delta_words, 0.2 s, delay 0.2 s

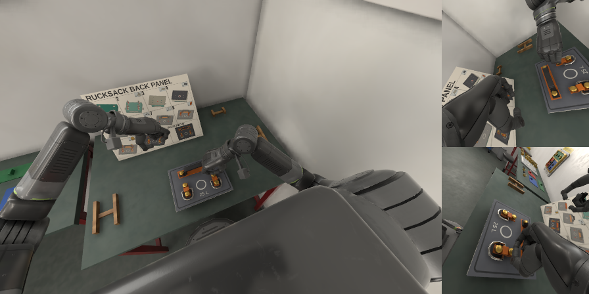R -29 547 252, 0 100 0, -100 0 -8, 0, tips 17 42 106, 19 51 107, 7 44 72, -10 41 64, -21 39 58. L -233 442 320, 1 100 0, -77 0 -64, 15, tips 17 -26 106, 17 -68 108, 7 -43 74, -10 -40 66, -21 -39 60. Base. Head -23 55. Camera 1464, 0 82 57, 100 0 0

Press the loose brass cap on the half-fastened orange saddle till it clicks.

R right 9 down 5 near 24 ccw 21t505525480i505478481m500500496r500500496l501501497 L right 0 close 1t500501500i500500499m500500500r500500500l500500500 B500500500
